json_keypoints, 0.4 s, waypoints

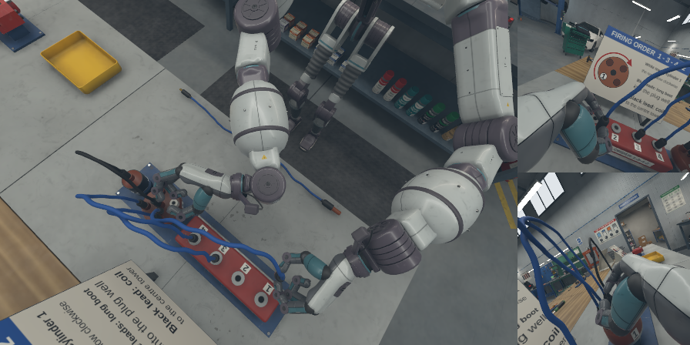R 1026 24 165, 88 -26 -40, -13 -94 31, 6, tips 24 39 133, 27 77 135, 8 54 93. L 973 330 138, 33 -73 -59, -90 -44 4, 6, tips 25 -39 133, 27 -75 135, 9 -56 78. Base. Camera 994 231 719, -31 -16 -94, -64 77 8
{"right": {"points": [920.6, 54.7, 212.9, 1027.8, 35.9, 160.7, 1024.3, 11.8, 168.7], "thumb": [24.3, 39.4, 133.0], "index": [26.5, 76.8, 134.8], "middle": [8.5, 54.1, 93.3]}, "left": {"points": [933.1, 418.2, 209.0, 961.6, 324.6, 138.3, 984.8, 335.9, 137.3], "thumb": [24.6, -39.3, 132.5], "index": [26.9, -75.1, 135.4], "middle": [8.9, -56.0, 78.1]}, "base": [0.0, 0.0, 0.000]}

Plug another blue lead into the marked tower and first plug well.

{"right": {"points": [934.0, 51.2, 212.9, 1041.2, 32.7, 160.7, 1037.8, 8.3, 168.7], "thumb": [24.3, 39.3, 133.0], "index": [26.4, 77.4, 135.0], "middle": [8.2, 54.1, 93.7]}, "left": {"points": [933.1, 418.2, 209.2, 964.2, 325.9, 138.4, 982.1, 334.7, 137.6], "thumb": [25.1, -44.7, 130.9], "index": [27.7, -69.8, 132.6], "middle": [8.9, -56.1, 78.0]}, "base": [0.1, -0.2, 0.000]}
